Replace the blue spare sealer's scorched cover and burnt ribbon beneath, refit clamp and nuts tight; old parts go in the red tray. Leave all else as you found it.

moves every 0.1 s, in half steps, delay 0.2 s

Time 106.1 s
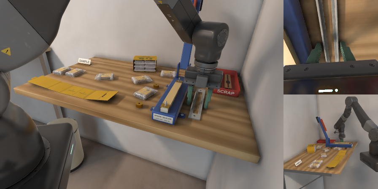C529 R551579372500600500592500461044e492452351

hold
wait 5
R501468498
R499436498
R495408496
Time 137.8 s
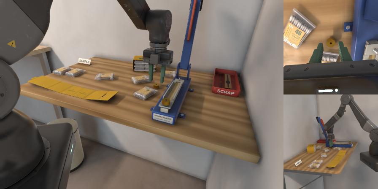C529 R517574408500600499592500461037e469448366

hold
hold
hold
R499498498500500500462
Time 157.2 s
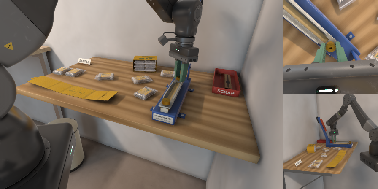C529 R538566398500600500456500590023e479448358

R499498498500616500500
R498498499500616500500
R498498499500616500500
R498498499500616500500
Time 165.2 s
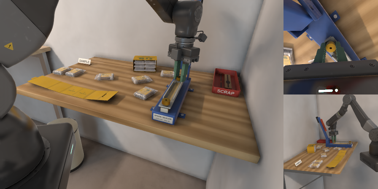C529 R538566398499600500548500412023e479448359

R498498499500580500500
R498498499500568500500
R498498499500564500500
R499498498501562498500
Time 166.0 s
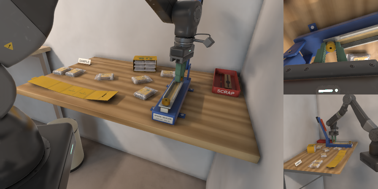C529 R538566398500600500443500418023e479448358

hold
R499498498500502500514
hold
hold
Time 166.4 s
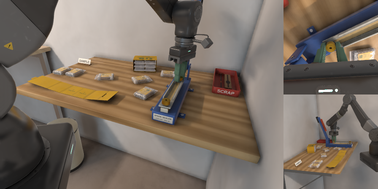C529 R538566398500600500430500429024e479448358

hold
R499494498
R495470490500498500500
R490448478500490500500
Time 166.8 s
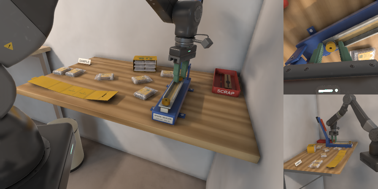C529 R538566398500600500429500429038e479448358

R476452447500456500500
R464472418500418500500
R458488402500400500500
R456496395500398500500
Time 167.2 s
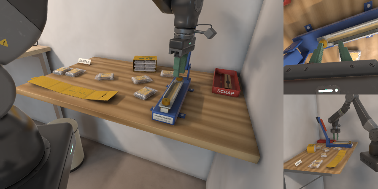C529 R535558390500600500447500415038e475442352

R455498393500398500500
R453500394500400500500
R455504401498406499500
R463510414498416499500
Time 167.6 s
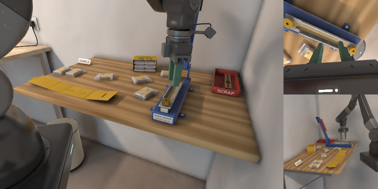C529 R526557368500600501521501402038e468434340

R477522445500448500500
R490534478500480500500
R499534498
R500528500
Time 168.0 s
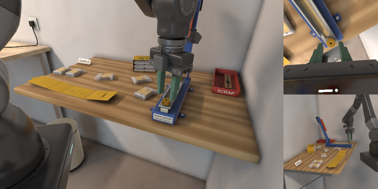C529 R519559353500600501564501423038e464430332

R498514499
R498504499
hold
hold
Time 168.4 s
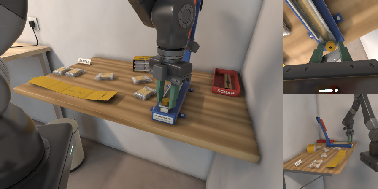C529 R519565352500600500565500424038e468432334

hold
R499498498500500500462
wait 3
R500500500
hold
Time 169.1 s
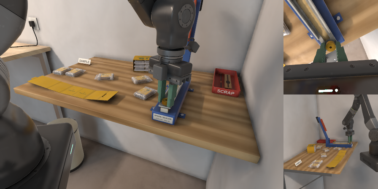C529 R519565352500600500565500424024e468432334

R500500500500508500500
R500500500500546500500
R500500500500586500500
R500500500500604500500
R501500498500608500500
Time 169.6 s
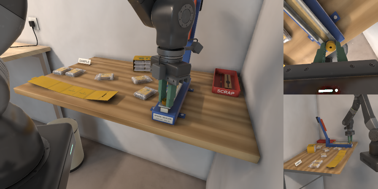C529 R519565352500600500546500411024e468432335

R501500498500608500500
R501500498500608500500
R501500498500608500500
R499500498500606500500
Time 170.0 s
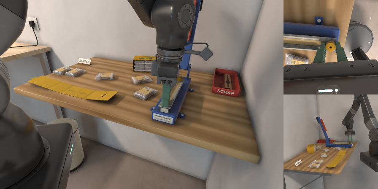C529 R519565353500600500468500405024e468432335

R499500498500590500500
R498500499500572500500
R498500499500564500500
R498500499500562500500
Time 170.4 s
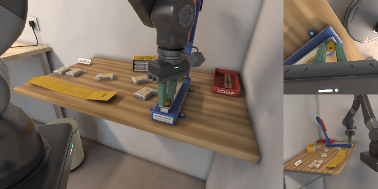C529 R519565353500600500418500443022e468432335

R499500498500564500500
R499500498500560500500
R499500498500540500500
hold
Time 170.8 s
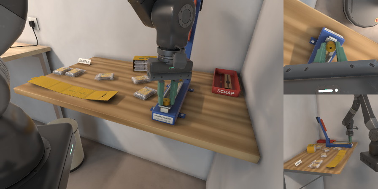C529 R519565353500600500401500485023e468432335

hold
hold
R498500499500502500526
hold
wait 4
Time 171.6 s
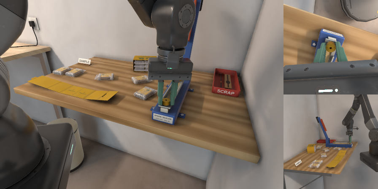C529 R519565352500600500400500502024e468432335

hold
hold
R500484500500496500500
R501458504500490500500
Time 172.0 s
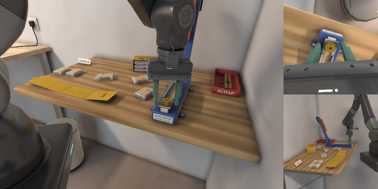C529 R519566353500600500400500503050e468432335

R503438511501468498500
R507432519500430500500
R511432524500404500500
R512434529500396500500
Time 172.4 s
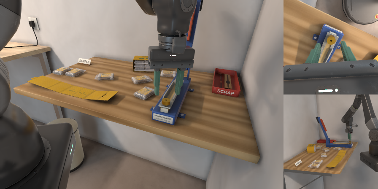C529 R520556354501600500401501484050e463429332

R512438529500400500500
R511444526499408502500
R507460517500432500500
R502482507502468501500
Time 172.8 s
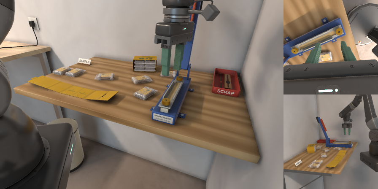C529 R523542361500600500439500421050e457427329

hold
hold
hold
hold
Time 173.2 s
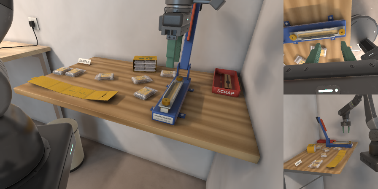C529 R523539362500600501458500409050e456427328

hold
hold
hold
hold
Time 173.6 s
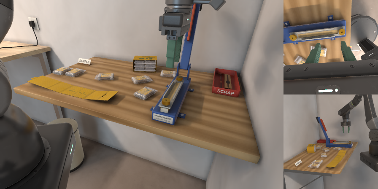C529 R523539362500600501458500409050e456427328

hold
hold
hold
hold
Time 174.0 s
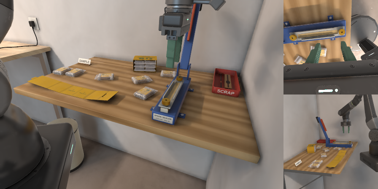C529 R523539362500600501458500409050e456427328

done
